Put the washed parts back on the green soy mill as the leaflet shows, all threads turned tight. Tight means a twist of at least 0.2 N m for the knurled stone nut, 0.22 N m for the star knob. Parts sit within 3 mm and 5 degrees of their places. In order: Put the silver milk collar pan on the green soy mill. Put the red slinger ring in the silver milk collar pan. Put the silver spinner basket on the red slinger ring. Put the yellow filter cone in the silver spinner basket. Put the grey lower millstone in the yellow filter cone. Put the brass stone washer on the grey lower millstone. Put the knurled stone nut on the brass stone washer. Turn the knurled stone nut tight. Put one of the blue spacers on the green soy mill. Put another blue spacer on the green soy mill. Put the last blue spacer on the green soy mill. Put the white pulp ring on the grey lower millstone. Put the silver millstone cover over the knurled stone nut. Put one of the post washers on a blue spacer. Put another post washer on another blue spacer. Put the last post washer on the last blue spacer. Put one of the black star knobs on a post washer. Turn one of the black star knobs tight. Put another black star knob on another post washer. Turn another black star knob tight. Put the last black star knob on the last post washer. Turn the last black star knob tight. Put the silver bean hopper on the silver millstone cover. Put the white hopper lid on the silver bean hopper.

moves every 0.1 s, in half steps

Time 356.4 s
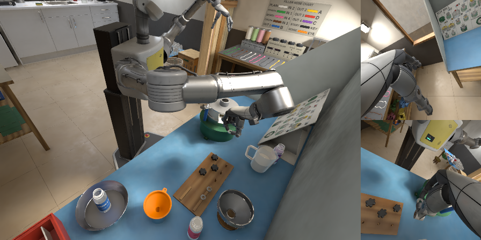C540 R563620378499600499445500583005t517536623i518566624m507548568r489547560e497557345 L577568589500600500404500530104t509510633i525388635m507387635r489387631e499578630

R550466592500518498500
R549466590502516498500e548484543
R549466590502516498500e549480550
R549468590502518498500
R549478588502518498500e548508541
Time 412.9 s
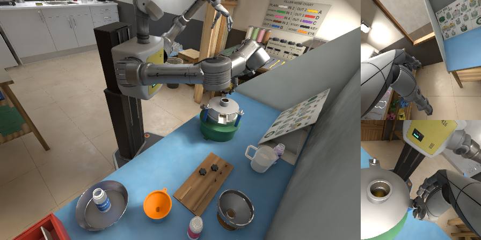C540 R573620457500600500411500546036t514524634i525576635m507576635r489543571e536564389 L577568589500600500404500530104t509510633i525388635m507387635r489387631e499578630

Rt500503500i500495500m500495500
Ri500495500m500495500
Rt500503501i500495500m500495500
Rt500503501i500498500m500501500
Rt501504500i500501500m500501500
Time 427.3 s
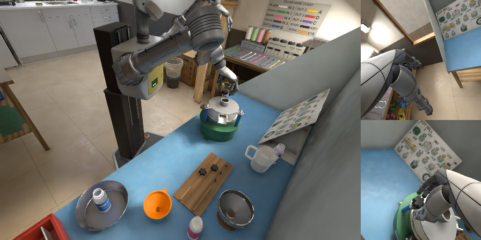C540 R573620457499600499596501472041t514522634i526579635m506579635r489543571e522531390 L577568589500600500404500530104t509510633i525388635m507387635r489387631e499577630

R498498498502390498500
R496498498502390498500e466536406
R496498498502392500500
R496500500502394502500e471492469
R498498498504408502500e477462508
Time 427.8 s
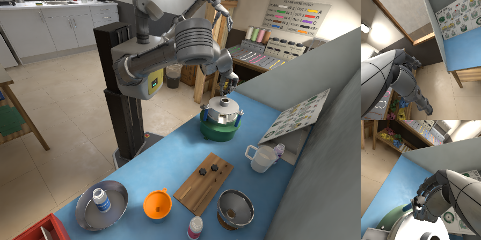C540 R572621457499600498575502566041t514522634i526579635m506579635r489543571e513535371 L577568589500600500404500530104t509510633i525388635m507387635r489387631e499578630

R502494498504428498500e490472515
R504494500504440498500e511528487
R500498500502442500500e531588459
R496500498500426500500e548642451
R496498496500410500500
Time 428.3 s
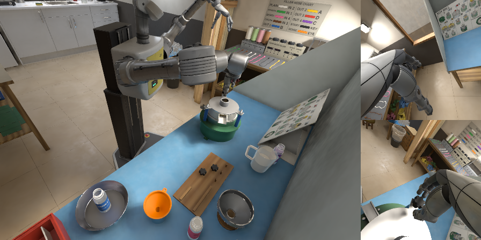C540 R573621457501600499519501598041t514522634i526579635m506579635r489543571e516549365 L577568589500600500404500530104t509510633i525388635m507387635r489387631e499577630

R496498498500398502500
R496498502500392502500
R496498502500388502500
R496500500498388502500e562540593
R496500498498406500500
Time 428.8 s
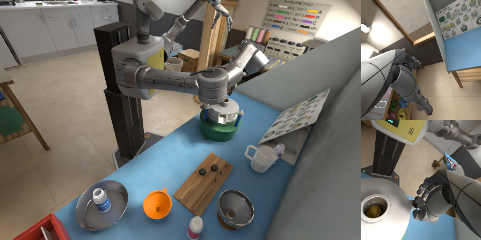C540 R573620457500600501428500569041t514522634i526579635m506579635r489543571e532570378 L578568589500600500404500530104t509510633i525388635m507387635r489387631e499578630

R496498498498428500500i500499500e535502572
R496500498496458502500t501504500i500496500m500496500
R498498498496484500500i500495500m500495500
Rt501504500i500495500
Rt501503500i500495500m500495500
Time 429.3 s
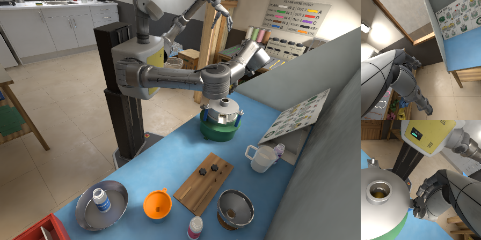C540 R573620457500600500412500548032t515526634i526573635m506575635r489543571e537571387 L577568589500600500404500530104t509510633i525388635m507387635r489387631e499578630

Rt500503500i500495500m500495500
Rt500503500i500495500m500495500
Rt501503500i500499500m500501500
Rt500502499i500498499m500498499
Rt501514496i499492497m500492497r500500498
Rt502525492i498486496m500486495r500500497
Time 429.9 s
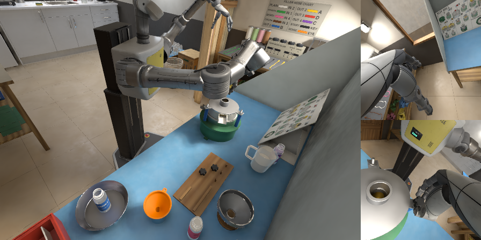C540 R573620457500600500412500548026t515529633i526570635m507572635r489543571e537571387 L577568589500600500404500530104t509510633i525388635m507387635r489387631e499578630

Rt503530489i497483494m499484493r500500497
Rt503529490i497484495m499485494r500500497
R498498498500516500500t503529490i497483495r500500497e497492494
R498498498500540500500t502529490m500485494r500500497
R498498498500568498500t502529489i498483494r500501497
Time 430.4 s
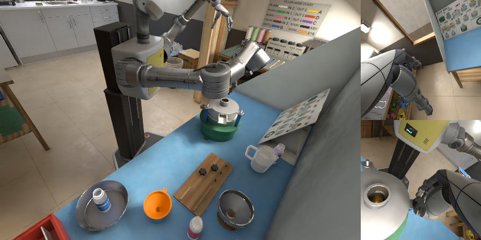C540 R573620457500600500420500560023t515531633i525569636m506570635r489543566e535569384 L577568589500600500404500530104t509510633i525388635m507387635r489387631e499577630

R498500498500594498500t502529489r500501497e458474427
R498500498500608500500t502529489r500501497
R498500496502610500500t502529489e439444431
R500500496502606498500t502529489r500501498
R500500496500600498500t502529489
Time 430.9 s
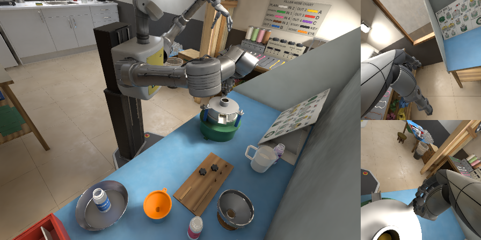C540 R573620458499600499502501600023t515531633i527569635m506570635r489545561e521556367 L577568589500600500404500530104t509510633i525388635m507387635r489387631e499578630

R500500496502590498500t502528490r500501499e449396503
R500500496502576496500t502528490r500501499e458384536
R501498494500566498500t502529489
R499500494500560500500t502529489e480442532
R497500494500570500500t502529489
